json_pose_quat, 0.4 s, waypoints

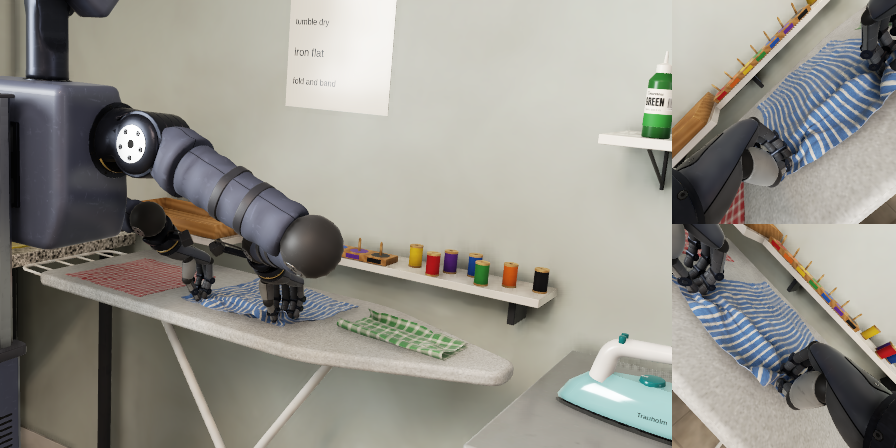R 397 -267 892, 11 2 -99, 97 20 11, 0, tips 17 50 120, 21 61 125, 5 57 123, -12 57 122, -28 59 109. L 415 -53 892, 11 -3 -99, -97 22 -11, 0, tips 15 -45 122, 19 -58 125, 4 -55 123, -13 -55 122, -28 -57 109. Base. Camera -926 -1121 1403, 86 47 -19, 49 -87 7
{"right": {"position": [0.397, -0.267, 0.892], "rotation": [0.035, 0.630, 0.775, 0.041], "gripper": 0.000, "thumb": [0.017, 0.050, 0.120], "index": [0.021, 0.061, 0.125], "middle": [0.005, 0.057, 0.123], "ring": [-0.012, 0.057, 0.122], "little": [-0.028, 0.059, 0.109]}, "left": {"position": [0.415, -0.053, 0.892], "rotation": [0.035, -0.621, 0.781, -0.044], "gripper": 0.000, "thumb": [0.015, -0.045, 0.122], "index": [0.019, -0.058, 0.125], "middle": [0.004, -0.055, 0.123], "ring": [-0.013, -0.055, 0.122], "little": [-0.028, -0.057, 0.109]}, "base": [0.000, 0.000, 0.000]}

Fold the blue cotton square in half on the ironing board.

{"right": {"position": [0.397, -0.266, 0.890], "rotation": [0.034, 0.630, 0.775, 0.041], "thumb": [0.020, 0.076, 0.103], "index": [0.020, 0.038, 0.116], "middle": [0.005, 0.049, 0.120], "ring": [-0.012, 0.055, 0.122], "little": [-0.027, 0.058, 0.109]}, "left": {"position": [0.416, -0.054, 0.891], "rotation": [0.035, -0.621, 0.781, -0.043], "thumb": [0.020, -0.075, 0.103], "index": [0.020, -0.036, 0.116], "middle": [0.004, -0.047, 0.120], "ring": [-0.013, -0.053, 0.122], "little": [-0.028, -0.055, 0.109]}, "base": [0.000, 0.000, -0.001]}
